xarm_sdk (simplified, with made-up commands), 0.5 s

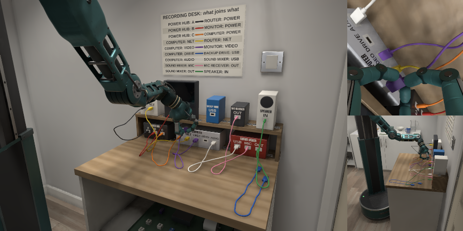R 382 488 84, 17 25 -95, -99 6 -15, 15, tips 0 -20 137, 7 4 131, -17 10 137. Base. Camera 261 -478 430, 8 96 -26, 100 -8 -2
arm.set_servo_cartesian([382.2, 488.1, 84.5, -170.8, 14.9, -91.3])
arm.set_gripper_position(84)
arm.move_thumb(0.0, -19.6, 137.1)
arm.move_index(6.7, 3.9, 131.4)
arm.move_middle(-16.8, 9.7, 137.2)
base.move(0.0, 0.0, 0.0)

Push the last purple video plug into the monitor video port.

arm.set_servo_cartesian([396.4, 510.2, 84.6, -170.6, 15.2, -91.4])
arm.set_gripper_position(2)
arm.move_thumb(0.0, -10.9, 131.8)
arm.move_index(6.8, 3.5, 131.4)
arm.move_middle(-5.6, 2.6, 129.7)
